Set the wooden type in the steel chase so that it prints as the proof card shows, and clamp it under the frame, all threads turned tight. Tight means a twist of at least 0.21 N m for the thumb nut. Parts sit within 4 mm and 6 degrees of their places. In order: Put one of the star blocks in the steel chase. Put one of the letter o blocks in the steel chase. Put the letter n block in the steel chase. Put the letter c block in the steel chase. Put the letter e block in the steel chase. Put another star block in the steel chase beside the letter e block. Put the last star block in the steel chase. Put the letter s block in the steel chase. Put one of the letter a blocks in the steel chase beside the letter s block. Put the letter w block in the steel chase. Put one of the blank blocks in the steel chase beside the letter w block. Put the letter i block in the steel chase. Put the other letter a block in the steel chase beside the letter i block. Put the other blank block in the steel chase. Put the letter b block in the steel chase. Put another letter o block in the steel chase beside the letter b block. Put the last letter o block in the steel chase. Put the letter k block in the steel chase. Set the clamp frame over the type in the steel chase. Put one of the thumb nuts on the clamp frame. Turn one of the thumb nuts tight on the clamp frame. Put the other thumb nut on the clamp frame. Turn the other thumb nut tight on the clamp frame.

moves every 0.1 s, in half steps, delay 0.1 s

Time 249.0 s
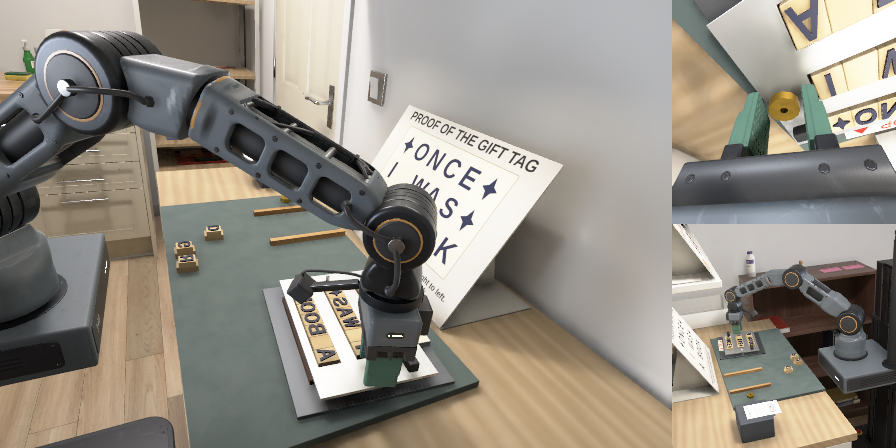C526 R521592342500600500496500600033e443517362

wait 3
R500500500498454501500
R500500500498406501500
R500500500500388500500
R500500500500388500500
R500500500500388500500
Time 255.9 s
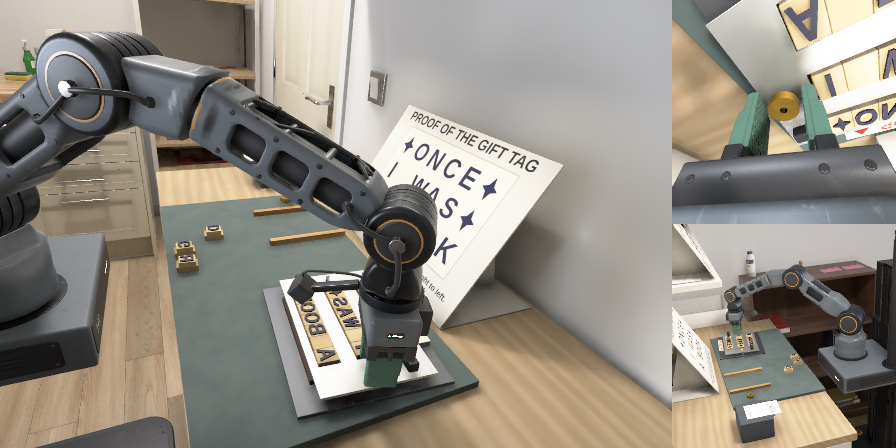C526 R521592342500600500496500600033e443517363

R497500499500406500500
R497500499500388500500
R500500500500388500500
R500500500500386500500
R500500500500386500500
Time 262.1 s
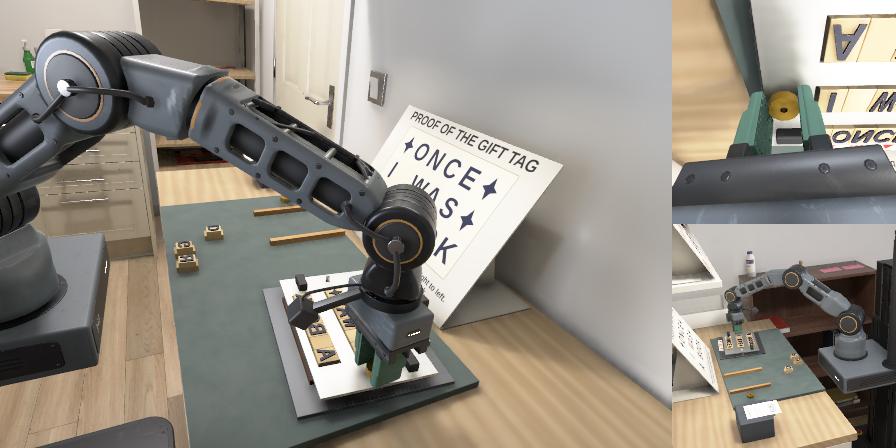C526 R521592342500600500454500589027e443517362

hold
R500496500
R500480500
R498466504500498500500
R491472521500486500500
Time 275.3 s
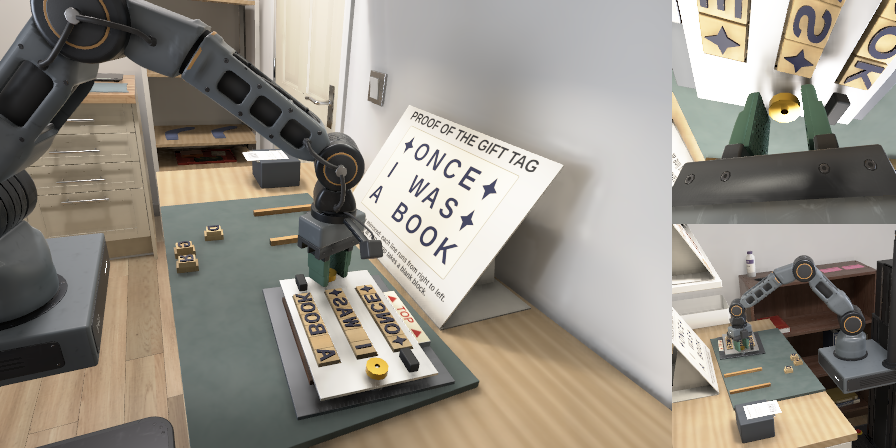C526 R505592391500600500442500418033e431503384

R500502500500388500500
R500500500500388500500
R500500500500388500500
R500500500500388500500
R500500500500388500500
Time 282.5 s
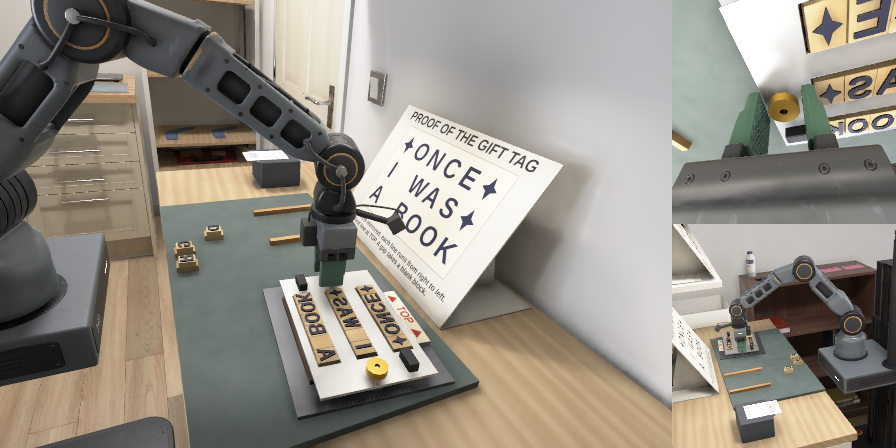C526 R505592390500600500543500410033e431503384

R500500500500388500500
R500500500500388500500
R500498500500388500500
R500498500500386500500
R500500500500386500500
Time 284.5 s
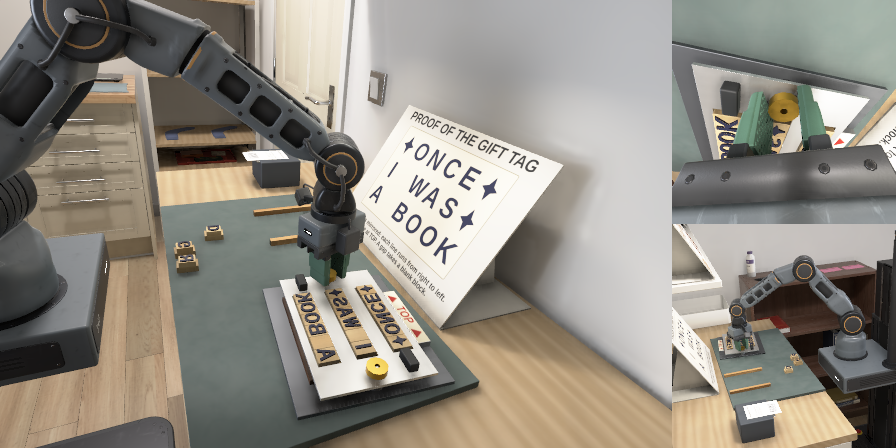C526 R505592391500600500581500558027e431502384

R500500500500612500500
R500500500500612500500
R500498500500612500500
R500498500500614500500
R500498500500614500500
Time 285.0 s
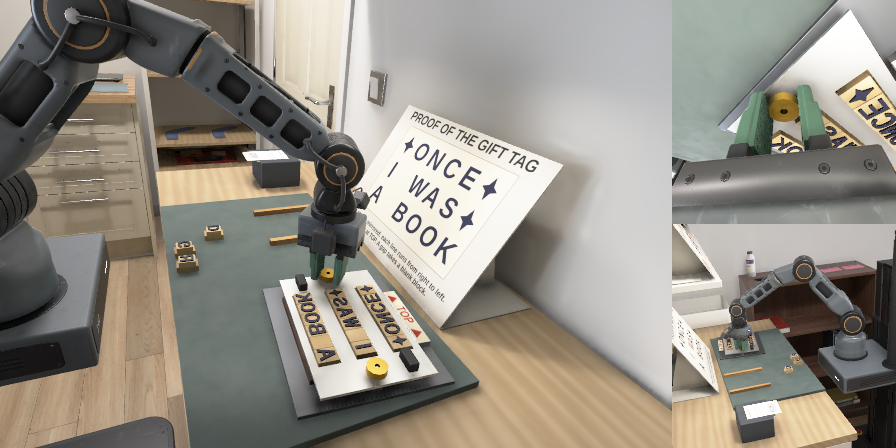C526 R505592391500600500586500449027e431503384

R500498500500612500500
R500498500500612500500
R500498500500614500500
R500498500500614500500
R500498500498612501500
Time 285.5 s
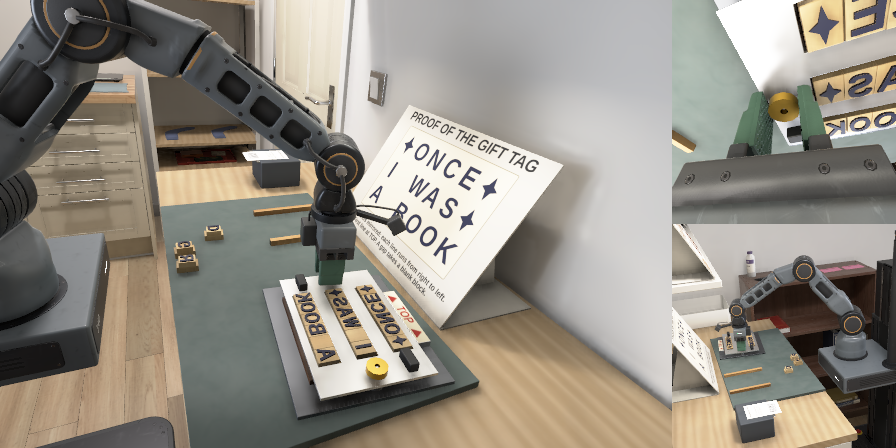C526 R505592390500600500508500400027e431503383

R500498500498612501500
R500498500499614498500
R500498500499614498500
R500498500500612500500
R500498500500612500500
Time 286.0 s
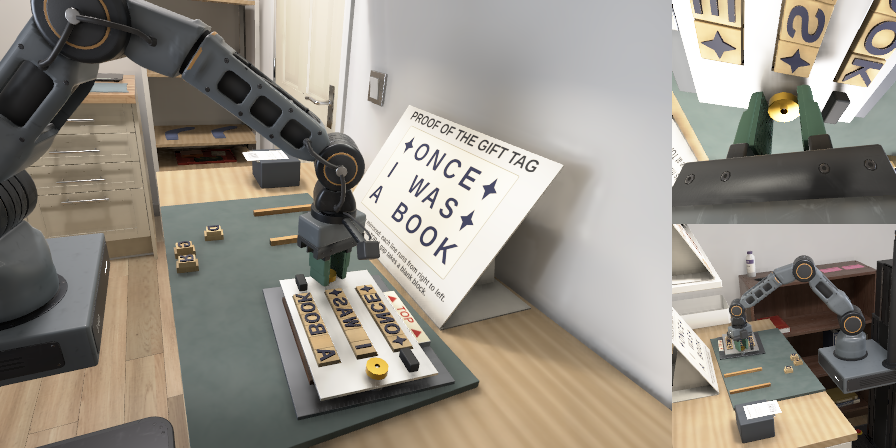C526 R505592390500600500412500453027e431503384

R500498500500614500500
R500498500500612500500
R500498500500612500500
R500498500499612498500
R500498500499612498500
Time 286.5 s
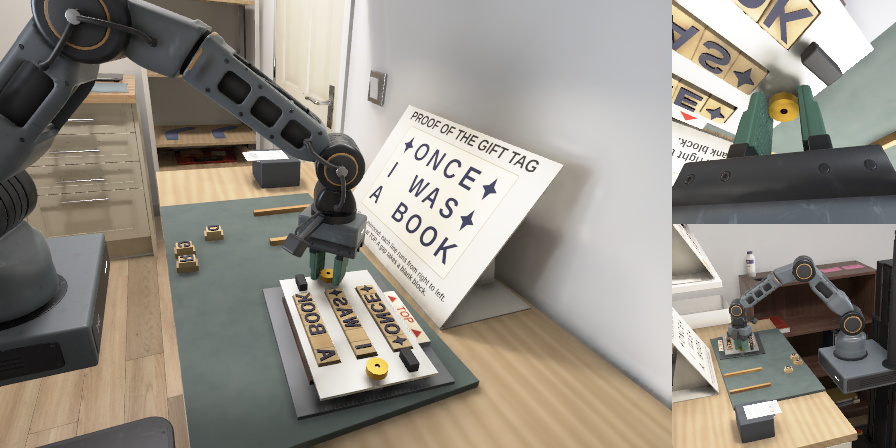C526 R505592390500600500416500554027e431503384

R500498500500604500510
R500498500500566500506
hold
R500498500500504500500
hold
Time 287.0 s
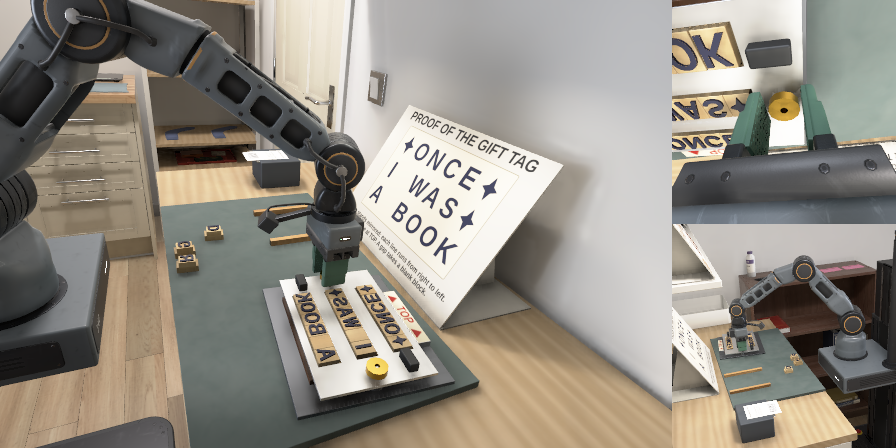C526 R505592390500600500462500593033e431503383

hold
hold
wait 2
R500500500500452500500
R500500500500404500500
R500500500500388500500
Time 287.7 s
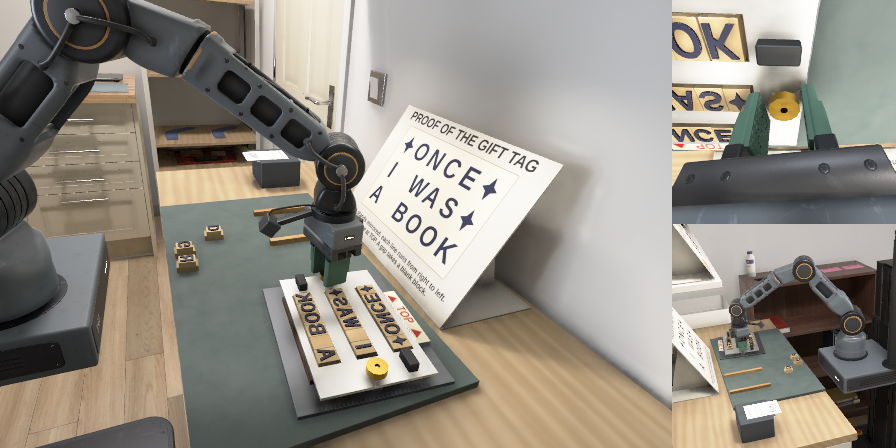C526 R505592390500600500441500581033e431503383

R500500500500388500500
R500500500500386500500
R500500500500386500500
R500500500500388500500
R500500500500388500500
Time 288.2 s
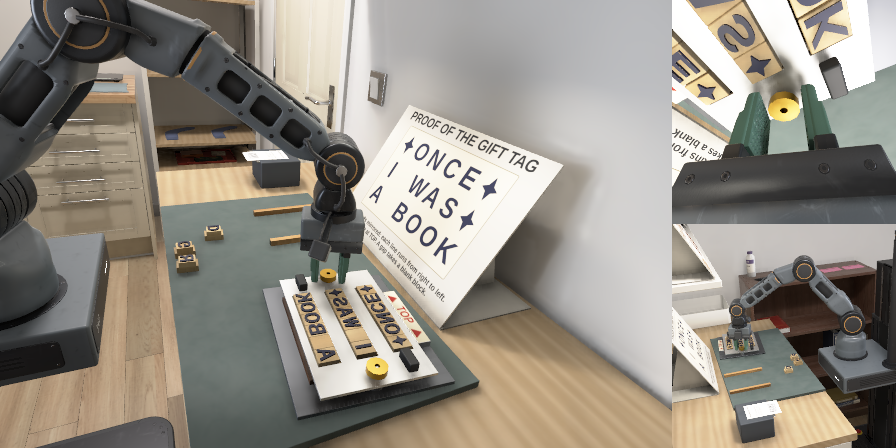C526 R505592390500600500401500489033e431503384

R500500500500386500500
R500500500501388502500
R500500500501388502500
R500500500500388500500
R500500500500388500500
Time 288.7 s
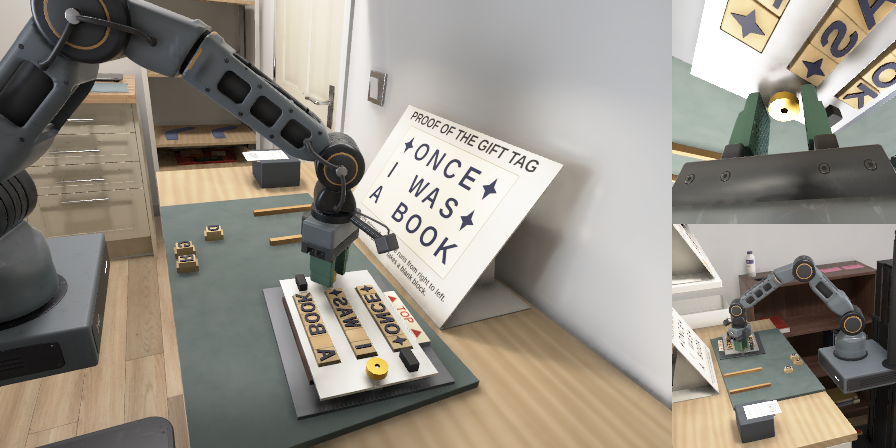C526 R505592391500600500461500408033e431503384

R500500500500386500500
R500500500500388500500
R500500500500388500500
R500500500500388500500
R500500500500388500500
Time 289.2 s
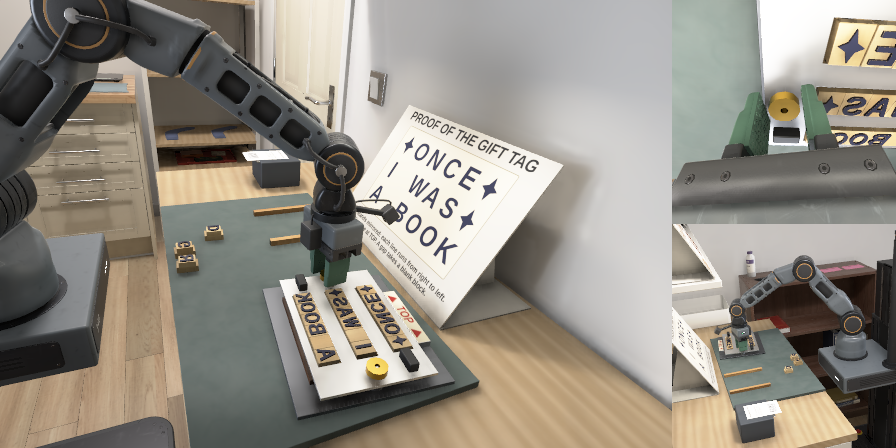C526 R505592391500600500569500428033e431503384

R500500500500388500500
R500500500500386500500
R500500500500386500500
R500500500500386500500
R500500500500388500500
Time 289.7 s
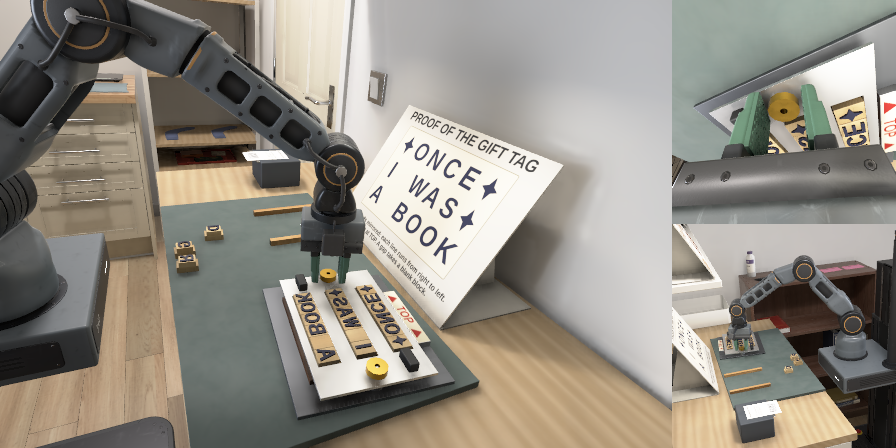C526 R505592391500600500599500514033e431503384

R500500500500388500500
R500500500500388500500
R500500500500396500481
R500500500500434500500
R500500500500476500500
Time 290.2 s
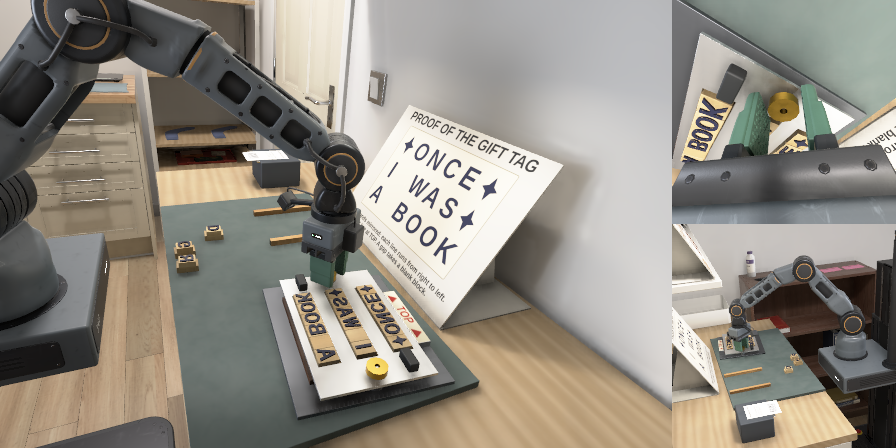C526 R505592391500600500540500592032e431503384

hold
hold
hold
R500500500500508500500
R500500500500546500500
R500500500500590500500
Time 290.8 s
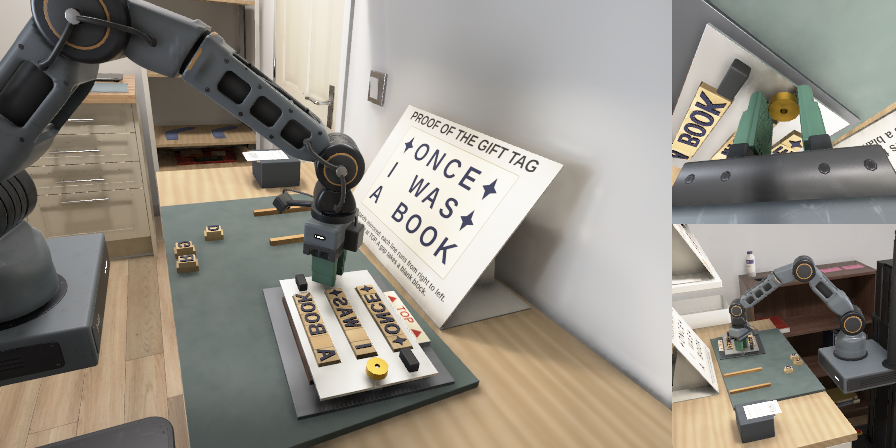C526 R505592390500600500544500590027e431503384

R500500500499610498500
R500500500499612498500
R500500500500612500500
R500500500500612500500
R500500500500612500500
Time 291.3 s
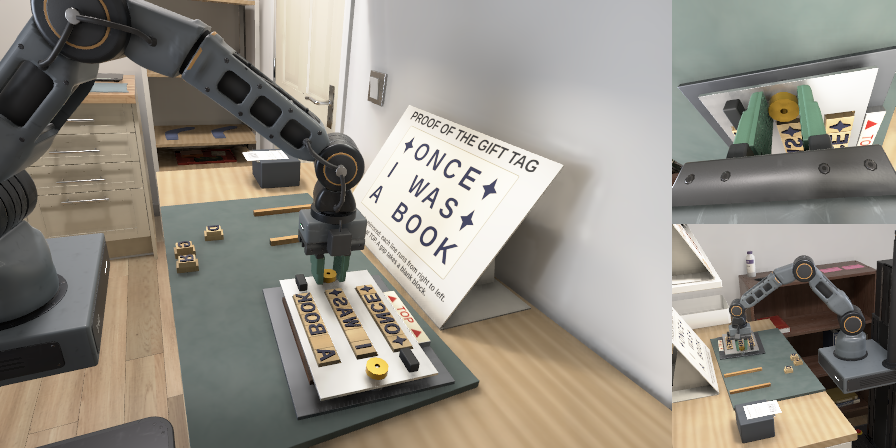C526 R505592391500600500599500510027e431503384

R500500500500614500500
R500500500500614500500
R500500500500614500500
R500500500499612498500
R500500500499612498500
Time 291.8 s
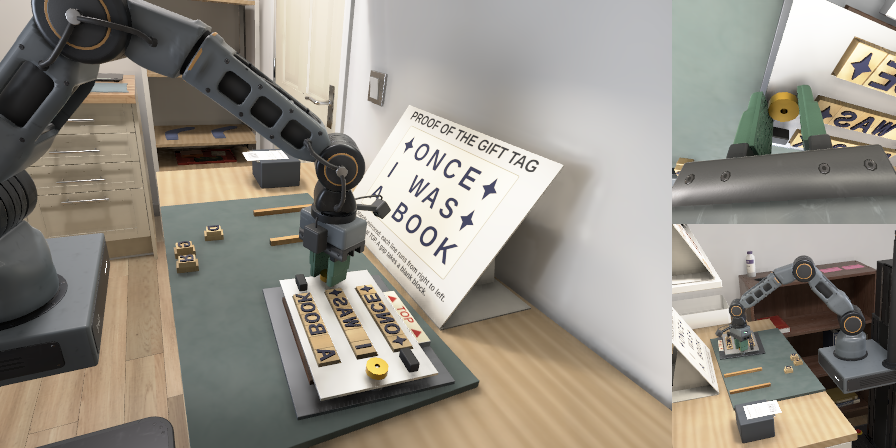C526 R505592391500600500557500418027e431503384

R500500500500612500500
R500498500500612500500
R500498500500612500500
R500498500500614500500
R500498500500612500500
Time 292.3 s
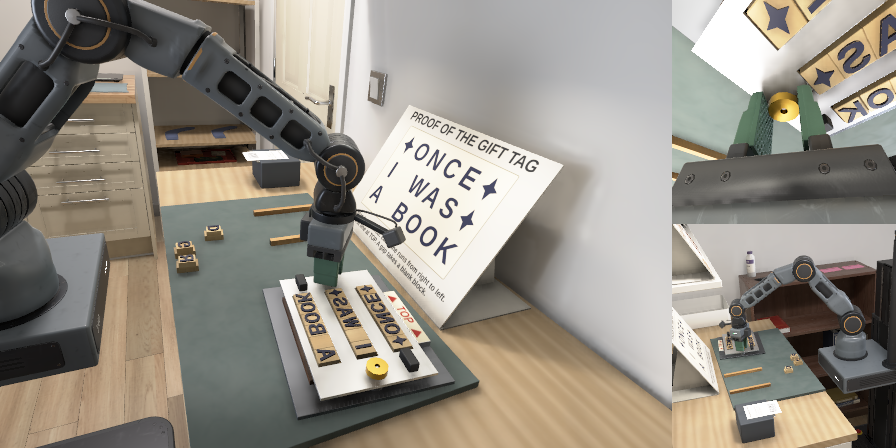C526 R505592390500600500457500410027e431503384

R500498500499612498500
R500498500499612498500
R500498500500612500500
R500498500500614500500
R500498500500614500500
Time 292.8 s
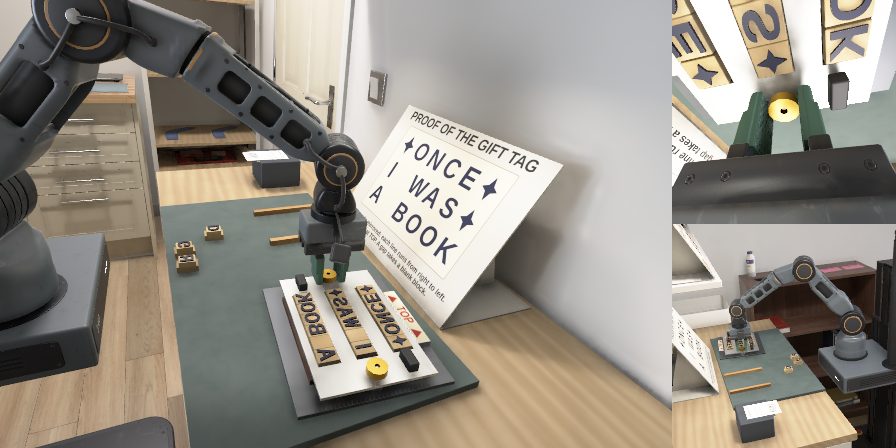C526 R505592390500600500402500483027e431503384

R500498500500612500500
R500498500499612498500
R500498500499612498500
R500498500500606500510
R500498500500566500506
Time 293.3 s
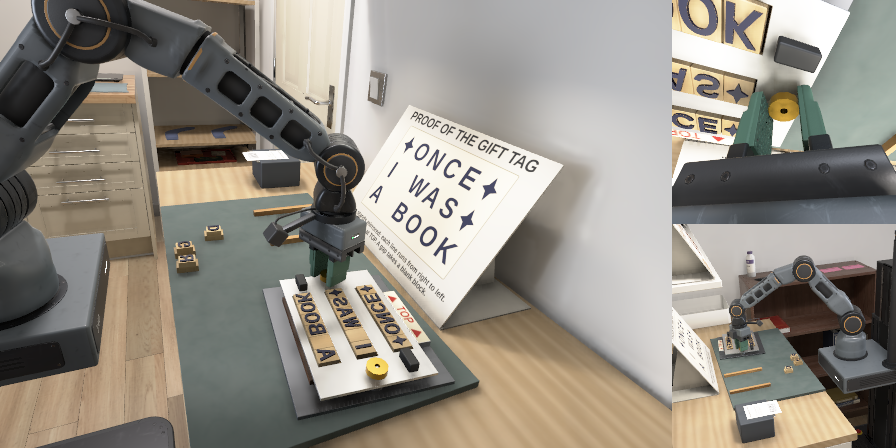C526 R505592390500600500445500583027e432503384

R500498500499522498500
hold
R500500500500500500500
hold
hold
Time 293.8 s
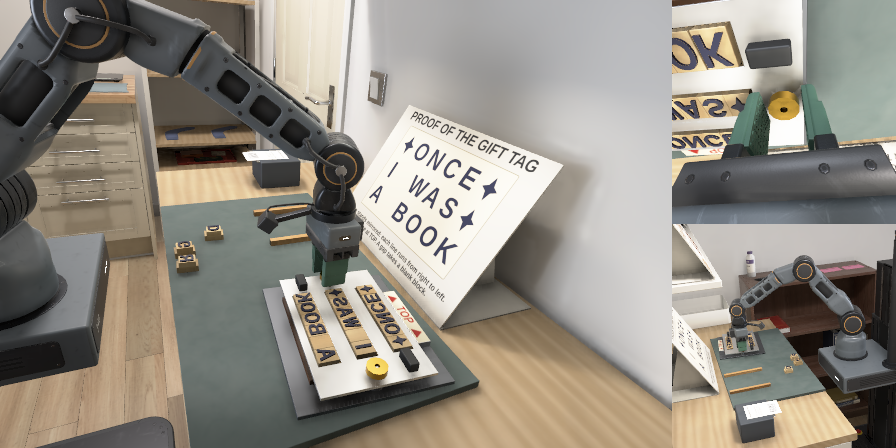C526 R505592391500600500462501592033e431502384

hold
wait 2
R498500501500454500500
R498500501501406502500
R500500500501390502500
R500500500500388500500
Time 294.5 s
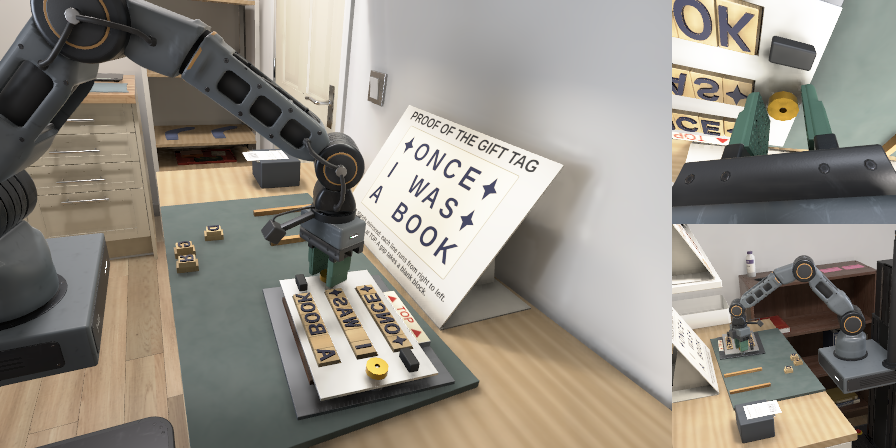C526 R505592391500600500426500567033e431503384

R500500500502386499500
R500500500502388499500
R500500500500388500500
R500500500500386500500
R500500500500388500500
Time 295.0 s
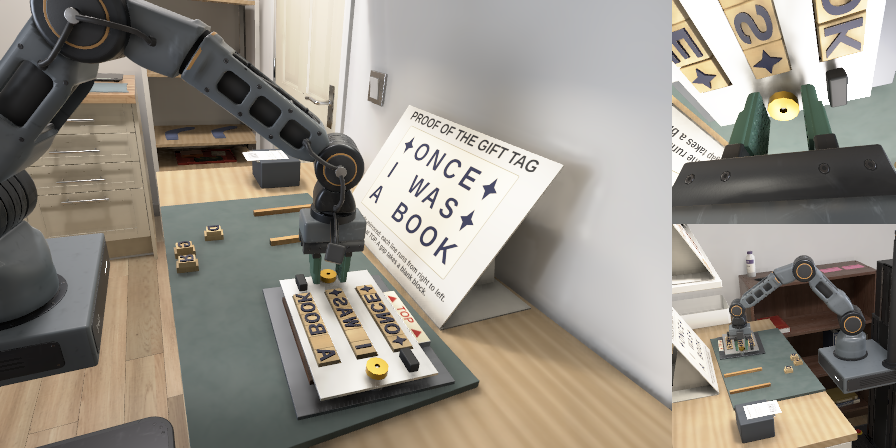C526 R505592391500600500405500468033e431502383

R500500500500388500500
R500500500500388500500
R500500500500388500500
R500500500500388500500
R500500500500386500500
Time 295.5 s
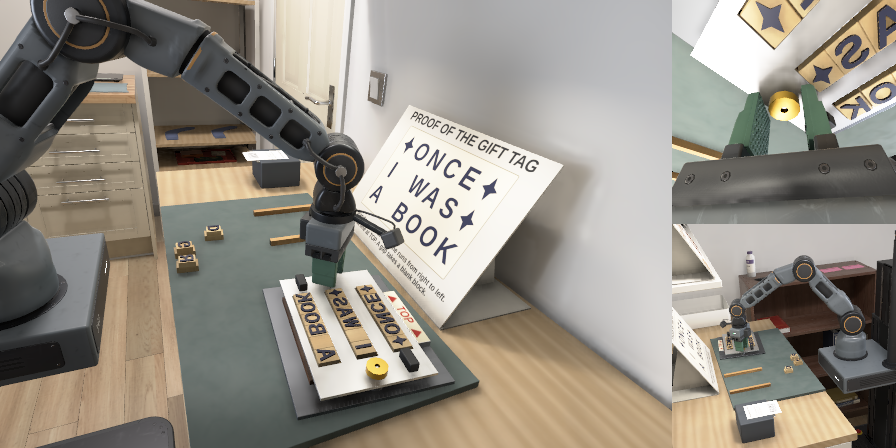C526 R505592391500600500481500402033e431503384

R500500500500388500500
R500500500500388500500
R500500500500388500500
R500500500500388500500
R500500500500386500500
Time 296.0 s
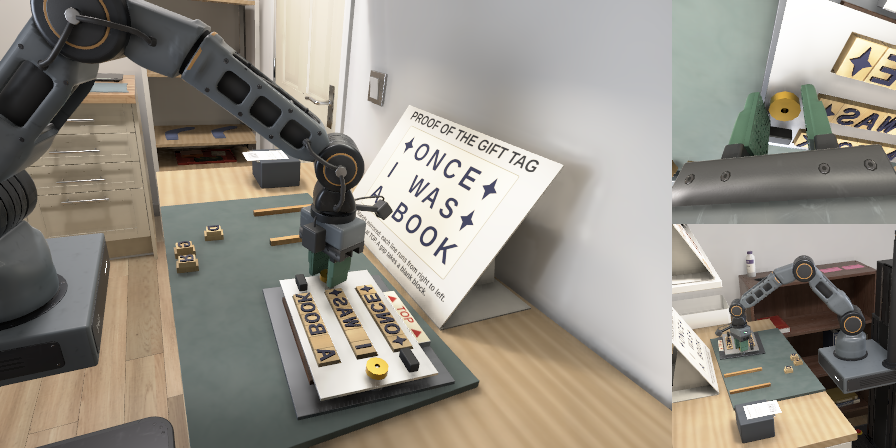C526 R505592391500600500576500435033e431503384

R500500500500386500500
R500500500500388500500
R500500500500388500500
R500500500500388500500
R500500500500388500500
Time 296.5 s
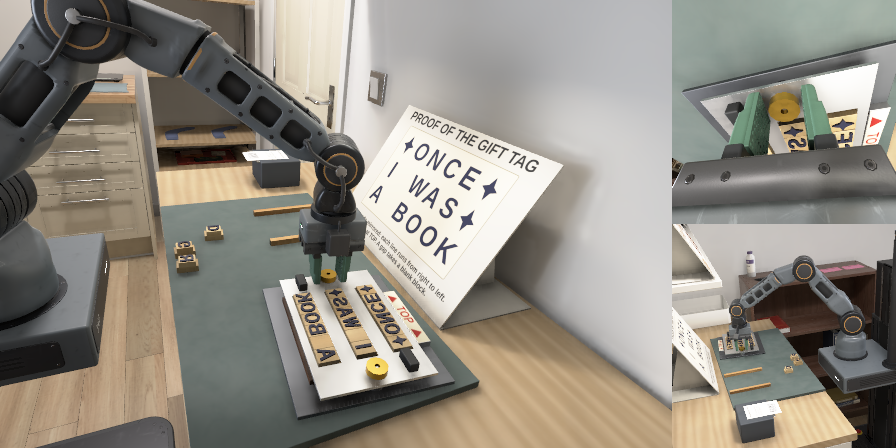C526 R505592391500600500590500544033e431503384

R500500500500388500500
R500500500500394500481
R500500500500434500500
R500500500500476500500
hold
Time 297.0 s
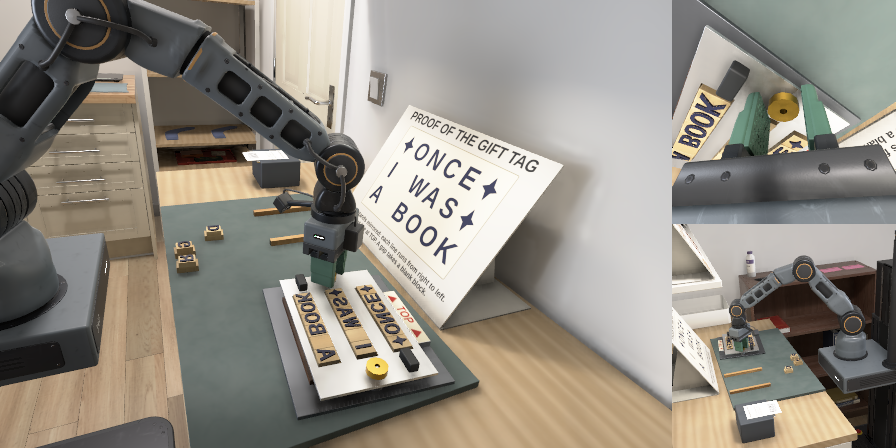C526 R505592391500600500538500592030e431503384

hold
hold
R500500500502508499500
R500500500502548499500
R500500500500590500500
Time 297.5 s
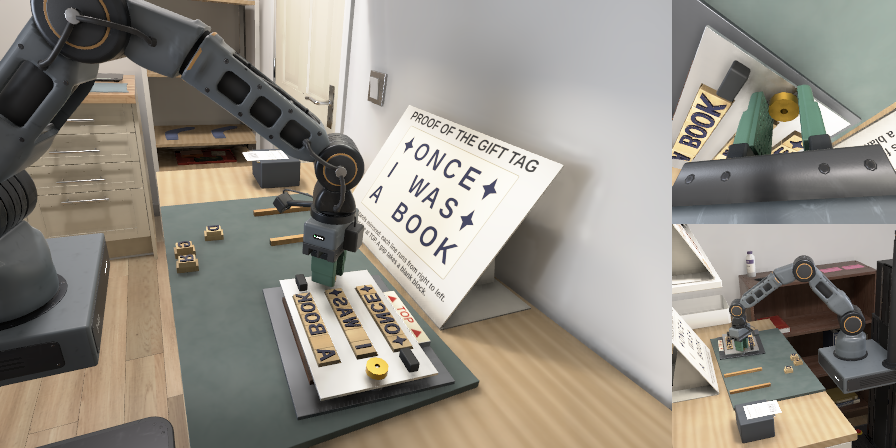C526 R505592391500600500544500590027e431503384

R500500500500608500500
R500500500500610500500
R500500500500612500500
R500500500500614500500
R500500500500612500500
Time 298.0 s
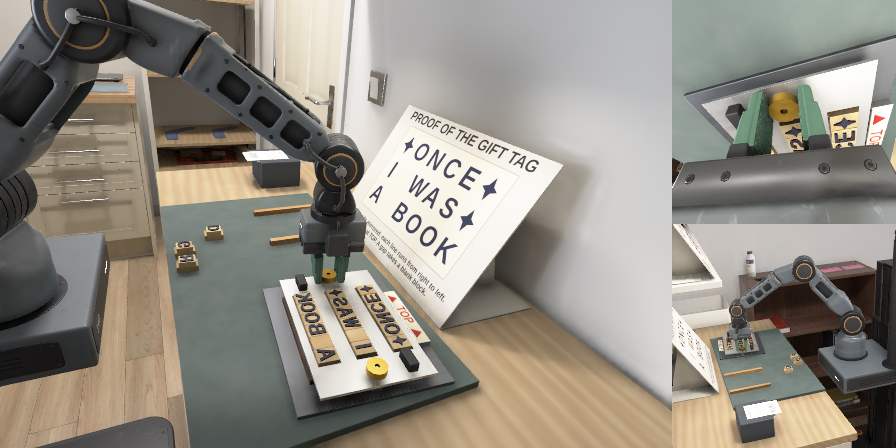C526 R505593391500600500600500499027e431503384

R500500500500612500500
R500500500500612500500
R498500501500612500500
R498500501500612500500
R498500501500614500500
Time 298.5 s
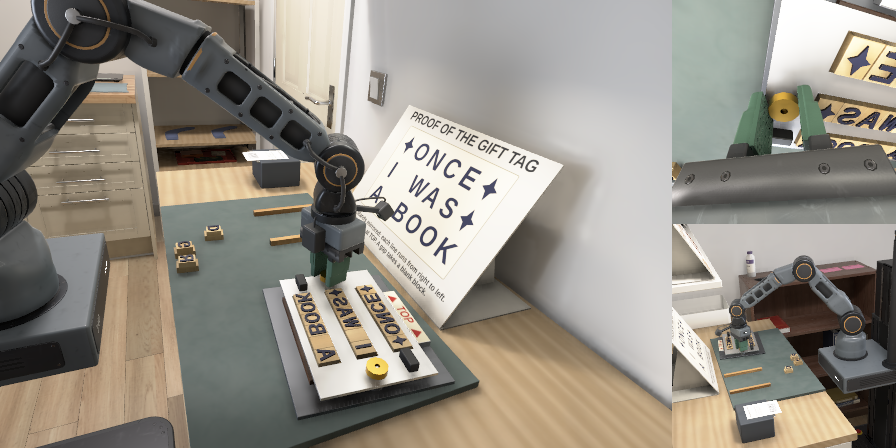C526 R505593391500600500549500413027e431503384

R498500501501614502500
R498500501501612502500
R498500501500612500500
R498500501500614500500
R498500501500614500500
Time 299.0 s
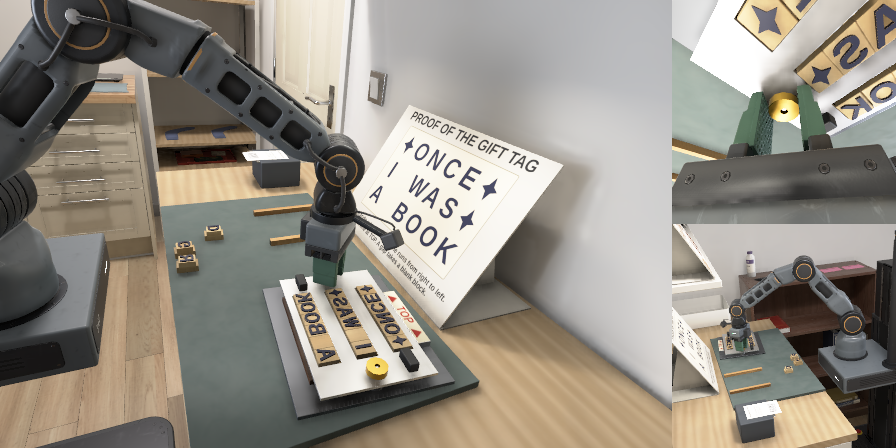C526 R505593390500600500458500409027e431503383

R498500501501614502500
R500498500500614500500
R500500500500614500500
R500500500500612500500
R499500498500614500500
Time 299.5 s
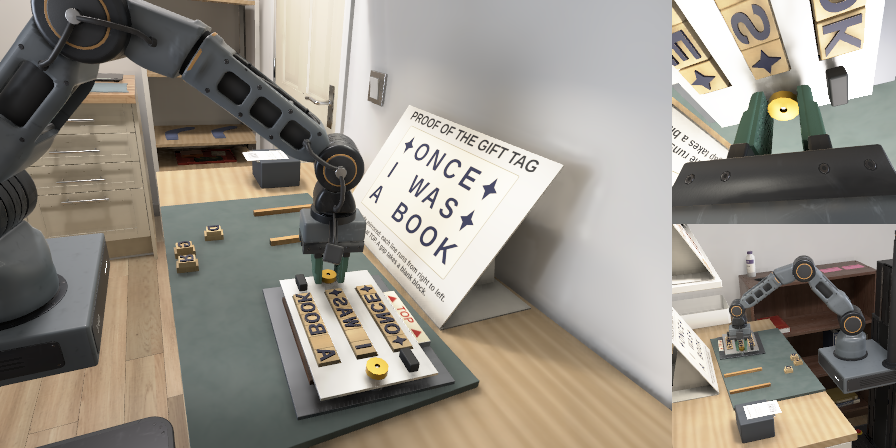C526 R505593391500600500400500491027e431503384

R499500498498614501500
R498500501498606501500
R498500501500568500500
hold
hold
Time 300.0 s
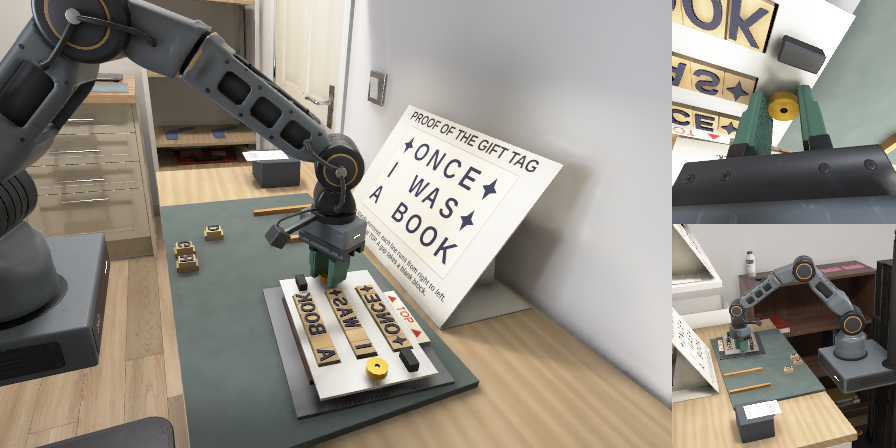C526 R505593391500600500426500567027e431503383

hold
R498498501500502500510
R500498500500502500508
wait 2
R500500500
hold
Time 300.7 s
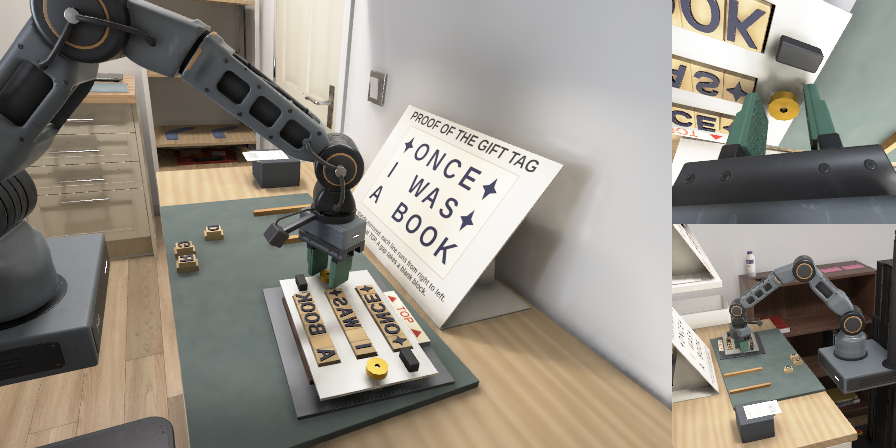C526 R505592391500600500427500568037e431503383

R500490500
R500468500
R495444499
R486424499
R468416497
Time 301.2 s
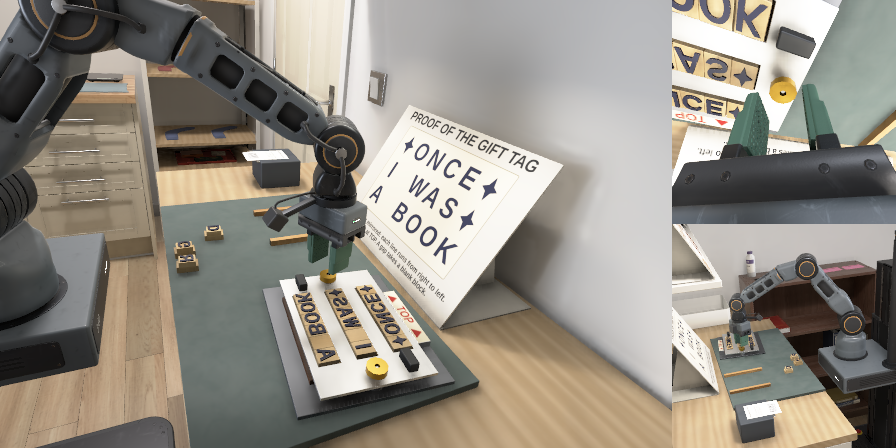C526 R504581390501600500427500568035e426499383

R451412496
R441420495
R441432495
R453452495
R470468496
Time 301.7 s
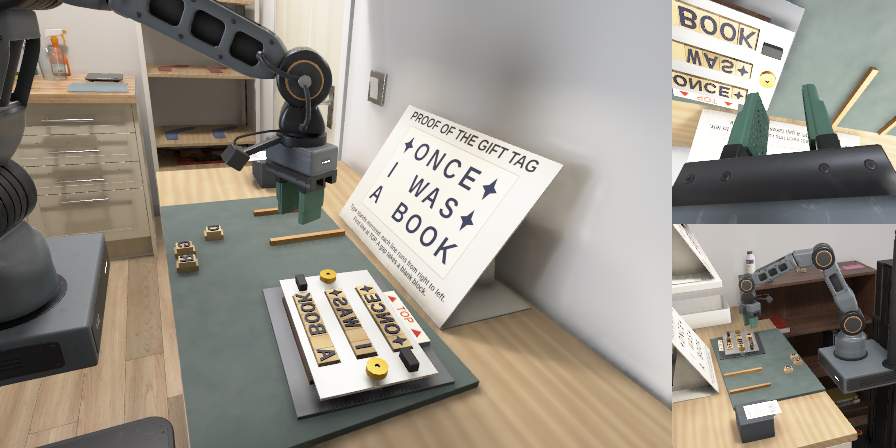C526 R490562389501600500427501568035e409489381

R485484497
R493494500
hold
hold
hold
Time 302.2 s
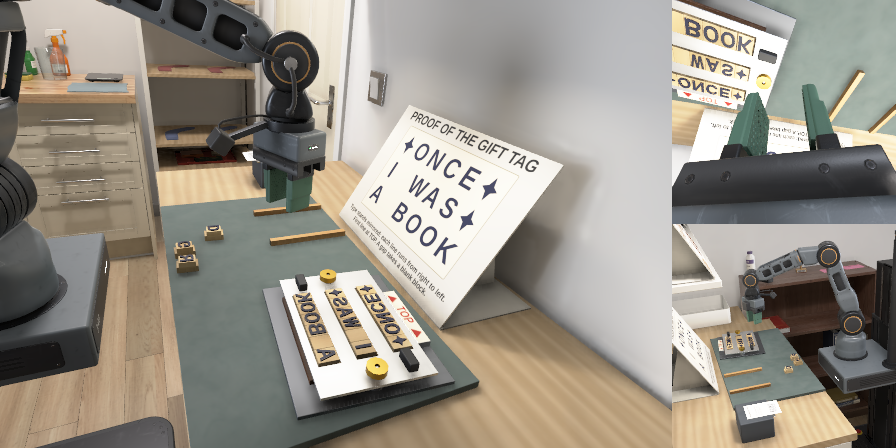C526 R487560389500600500427500568035e406488381

hold
hold
hold
hold
hold
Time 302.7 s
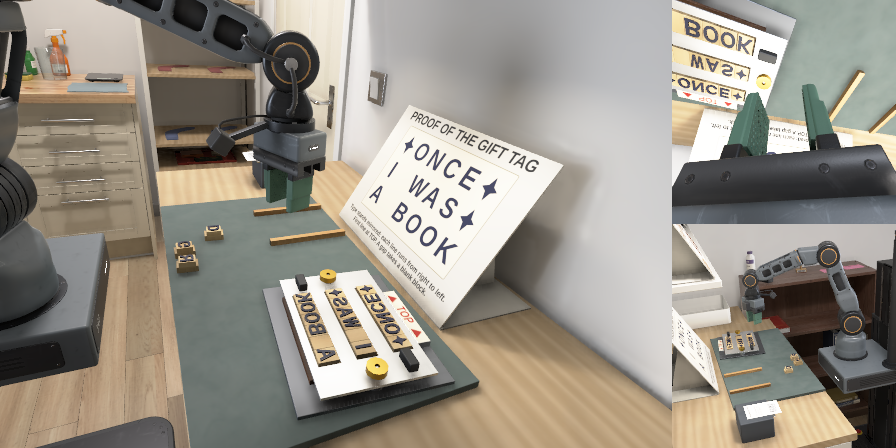C526 R488560389500600500427500568035e407489381

done
